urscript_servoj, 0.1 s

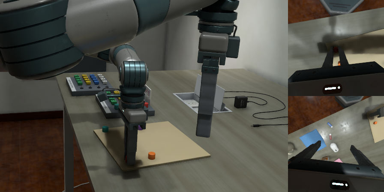R joints 104 44 -87 80 -82 104 -126, 673 -343 282, 0 0 -100, 29 96 0, 128. L joints 78 14 -89 100 78 -90 99, 547 -19 21, 0 0 -100, -23 97 0, 20. Torso joints 611. Base. Camera 491 -1001 534, 9 95 -31, 100 -7 5
servoj([1.8190, 0.7701, -1.5250, 1.4028, -1.4288, 1.8105, -2.1977]) # right
rq_move(0) # right
servoj([1.3609, 0.2506, -1.5531, 1.7435, 1.3599, -1.5740, 1.7230]) # left
rq_move(214) # left
set_torso([0.611])
set_base([0.000, 0.000, 0.0000])

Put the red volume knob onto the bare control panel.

servoj([1.3711, 0.2513, -1.5449, 1.7478, 1.3714, -1.5830, 1.7249]) # left
rq_move(255) # left
set_base([0.000, 0.000, 0.0002])
